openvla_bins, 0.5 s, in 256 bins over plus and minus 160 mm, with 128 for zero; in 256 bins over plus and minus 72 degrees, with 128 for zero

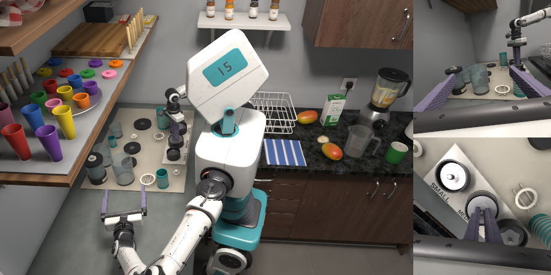R -170 -7 1617, -1 77 64, -62 -50 60, 11. L -326 211 1176, -19 -63 75, 98 -11 15, 128. Base. Camera 1105, 1 -77 -64

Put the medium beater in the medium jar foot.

128 136 134 128 128 128 16 128 128 128 128 128 128 255 128 128 128
